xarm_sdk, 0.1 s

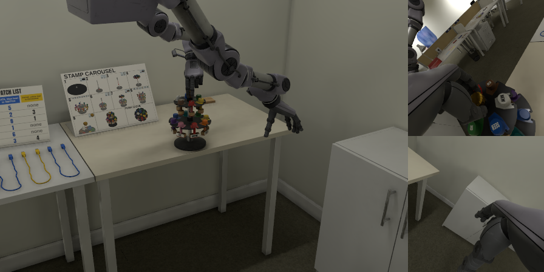R 604 16 991, 0 0 -100, 100 0 0, 96, tips 15 -12 123, 26 105 124, 5 106 125, -16 106 122, -40 102 103. L 448 432 1041, 0 0 -100, 44 90 0, 26, tips 19 -26 124, 22 -68 126, 5 -66 125, -12 -43 56, -28 -40 50. Base. Camera -342 -1100 1608, 45 80 -41, 87 -49 1
right.set_servo_cartesian([604.3, 16.4, 991.0, 180.0, 0.0, 90.0])
right.set_gripper_position(850)
right.move_thumb(15.0, -12.1, 123.1)
right.move_index(25.9, 105.4, 124.4)
right.move_middle(5.0, 106.3, 125.3)
right.move_ring(-16.1, 106.2, 121.7)
right.move_little(-39.7, 102.0, 103.2)
left.set_servo_cartesian([448.5, 432.4, 1041.2, -179.8, 0.0, 153.8])
left.set_gripper_position(234)
left.move_thumb(18.6, -25.6, 124.1)
left.move_index(22.3, -68.1, 125.9)
left.move_middle(5.0, -66.0, 125.4)
left.move_ring(-11.8, -42.8, 55.5)
left.move_little(-27.7, -40.1, 50.5)
base.move(0.0, 0.0, 0.0)

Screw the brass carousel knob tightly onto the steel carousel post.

right.set_servo_cartesian([604.0, 16.6, 990.9, 180.0, 0.0, 90.0])
left.set_servo_cartesian([447.6, 432.8, 1041.0, -179.8, -0.1, 153.5])
left.set_gripper_position(277)
left.move_thumb(17.0, -21.6, 124.1)
left.move_index(22.8, -72.7, 125.9)
left.move_middle(5.0, -70.0, 125.3)
left.move_ring(-11.8, -42.4, 57.0)
left.move_little(-27.7, -39.6, 51.9)
base.move(0.2, 0.2, 0.0)
